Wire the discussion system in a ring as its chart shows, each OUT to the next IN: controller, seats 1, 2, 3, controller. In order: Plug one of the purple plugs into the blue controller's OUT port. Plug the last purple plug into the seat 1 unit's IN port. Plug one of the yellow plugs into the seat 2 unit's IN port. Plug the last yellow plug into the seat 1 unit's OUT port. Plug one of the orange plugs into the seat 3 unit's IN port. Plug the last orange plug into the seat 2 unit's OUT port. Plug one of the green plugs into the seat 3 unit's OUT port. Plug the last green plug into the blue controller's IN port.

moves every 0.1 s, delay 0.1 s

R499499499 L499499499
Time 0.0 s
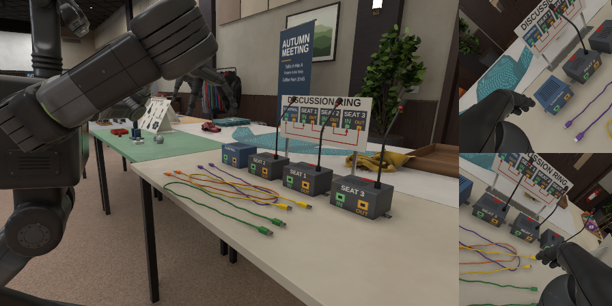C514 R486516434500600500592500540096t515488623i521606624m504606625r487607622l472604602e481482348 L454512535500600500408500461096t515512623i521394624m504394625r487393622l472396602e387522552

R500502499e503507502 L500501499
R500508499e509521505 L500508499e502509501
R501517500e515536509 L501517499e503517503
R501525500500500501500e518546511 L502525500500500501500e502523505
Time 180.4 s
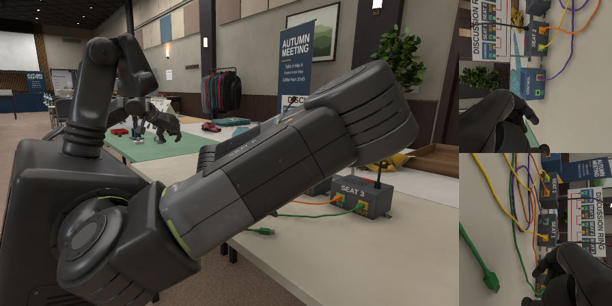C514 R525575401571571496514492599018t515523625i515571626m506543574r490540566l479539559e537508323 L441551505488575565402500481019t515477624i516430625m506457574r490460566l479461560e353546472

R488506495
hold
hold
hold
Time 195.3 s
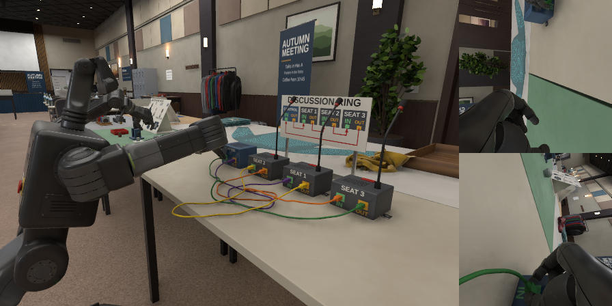C514 R490581553546578543445487583003t513532624i517555625m507545562r490543556l478541551e484533437 L393551581488575565402500482019t515477624i516430625m506457574r490460566l479461560e305546549

Rt502510497i501490496
Rt500499500i500500499
Rt500499500i500501500
Rt501498500i501501500
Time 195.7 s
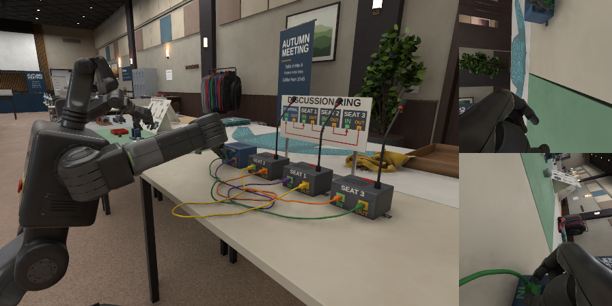C514 R490581553546578543445487583005t512531624i516557626m507545562r490543556l478541551e484531437 L393550581488575565402500482019t515477624i516430625m506457574r490460566l479461560e305546549

Rt501498500i500501500
Rt501495500i499506500m500500502r500499501l500499501
R499499498t501491500i498514499m500497504r500500503l500500503
Rt501494500i499512499m500499505r500499504l501499503
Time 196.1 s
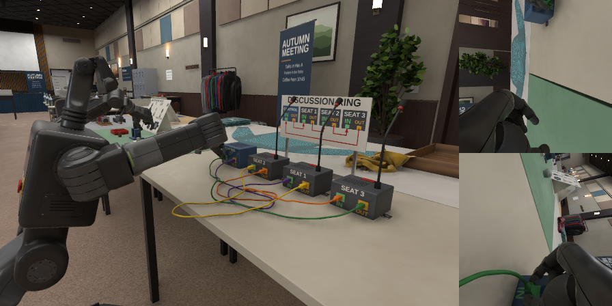C514 R490580553546578543445487583013t513525624i516563626m507545564r490542557l477541552e484531436 L393550581488575565402500482019t515477624i516430625m506457574r490460566l479461560e305546549

Rt501498500i499507500m500499508r500497504l501498506
Rt501501500r500498506
Rm500500506r500500504l500500503
R499497498m500500502r500501503l501500502
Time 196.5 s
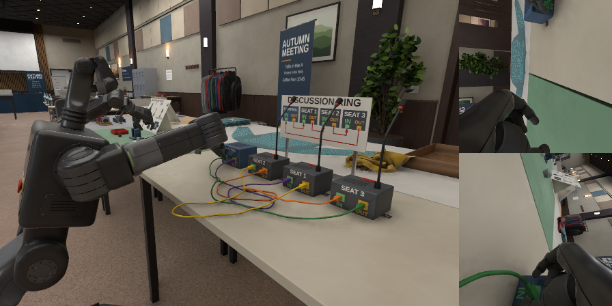C514 R490580553546578543445487583019t515523624i515571626m507543572r490540563l478539558e484531436 L393550581488575565402500482019t515477624i516430625m506457574r490460566l479461560e305546549

R496489497m500500502r500500502l501500502
R491479493
R482471485
R476470474t500497500i500502500r500500501
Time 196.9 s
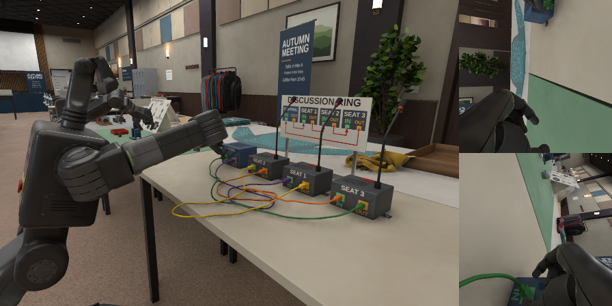C514 R487574551546578543445487583019t515523624i515571626m507543574r490541565l479539560e484526434 L393550581488575565402500482019t515477624i516430625m506457574r490460566l479461560e305546549

R483472462t500492500i500508500e505467469
R495474452499500501500t500486500i500513500e509473458
R507476446t500483500i500517499e512480451
R512478444t500482500i500518500e513488447
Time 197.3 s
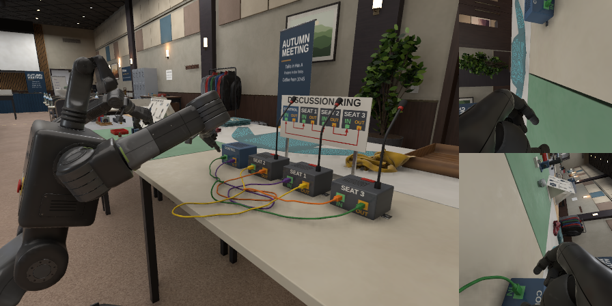C514 R483564535545578543445487583037t515511624i515583626m507543574r490541566l479539560e487514419 L393550581488575565402500482019t515477624i516430625m506457574r490460566l479461560e305545549

R514478444t500482500i500516500e512493445
R514477445t501482499i501516499e510498446
R514476445i501511498e507500445
R514478444e505503444
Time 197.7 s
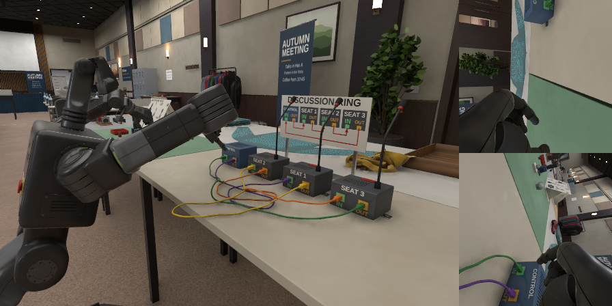C514 R488556515545578543445487583069t515489623i515604624m507543574r490541566l479539560e491512398 L393550581488575565402500482019t515477624i516430625m506457574r490460566l479461560e305546549

R513479447
R512481453
R509485463
R507489473
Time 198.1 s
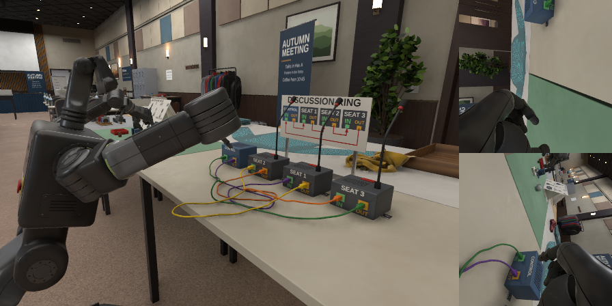C514 R492550499545578543445487583072t516488623i516606624m507543574r490541566l479539560e491514384 L393550581488575565402500482019t515477624i516430625m506457574r490460566l479461560e305546549

R504493485
hold
hold
hold
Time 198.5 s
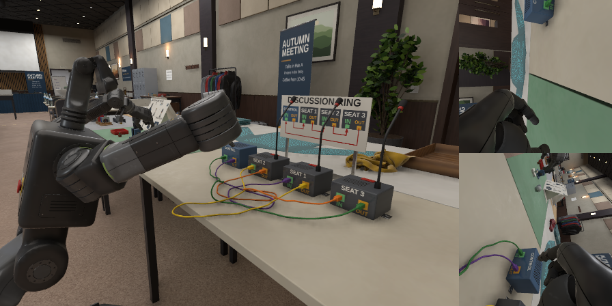C514 R494548494545579542445487583072t516488623i516606624m507543574r490541566l479539560e491516377 L393550581488575565402500482019t515477624i516430625m506457574r490460566l479461560e305546549

hold
hold
hold
hold
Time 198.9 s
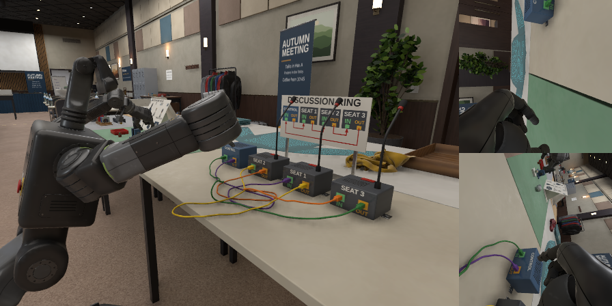C514 R494548494545579542445487583072t516488623i516606624m507543574r490541566l479539560e491516377 L393550581488575565402500482019t515477624i516430625m506457574r490460566l479461560e305546549

hold
hold
hold
hold
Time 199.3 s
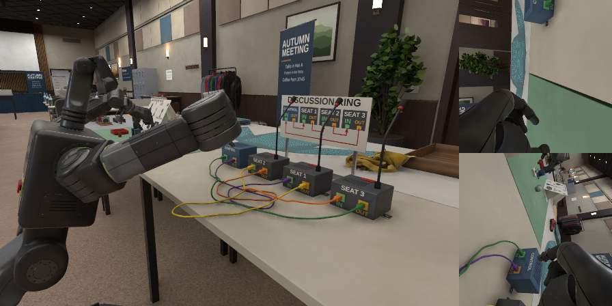C514 R494548494545579542445487583072t516488623i516606624m507543574r490541566l479539560e491516377 L393550581488575565402500482019t515477624i516430625m506457574r490460566l479461560e305546549

done
